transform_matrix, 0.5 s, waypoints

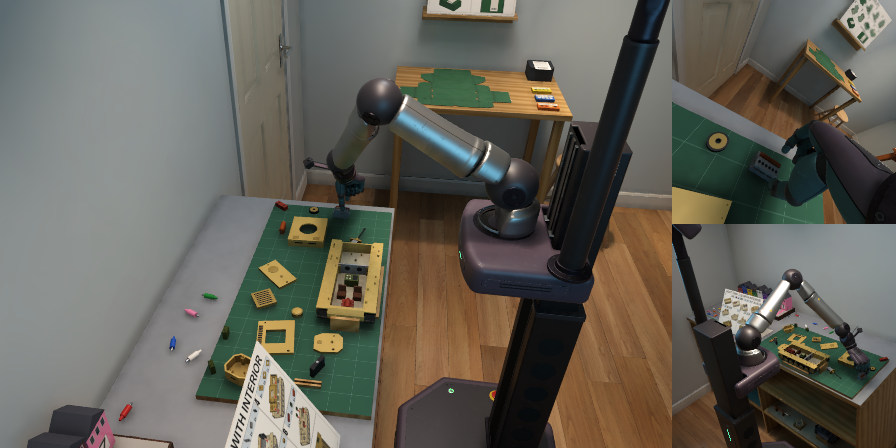R 479 -321 67, 0 0 -100, -13 -99 0, 26, tips 15 19 124, 15 75 125, 6 43 74, -10 40 66, -21 39 60. Base. Camera 291 1112 1010, 12 -81 -58, -99 -15 0
matrix: 0.991 -0.132 0.003 0.479 -0.132 -0.991 0.003 -0.321 0.002 -0.003 -1.000 0.067; gripper: 0.026; thumb: 0.015 0.019 0.124; index: 0.015 0.075 0.125; middle: 0.006 0.043 0.074; ring: -0.010 0.040 0.066; little: -0.021 0.039 0.060
base: 0.000 0.000 0.000

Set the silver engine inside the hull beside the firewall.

matrix: 0.991 -0.130 0.003 0.490 -0.130 -0.991 0.003 -0.322 0.002 -0.003 -1.000 0.052; thumb: 0.015 0.018 0.124; middle: 0.006 0.044 0.074; ring: -0.010 0.040 0.065
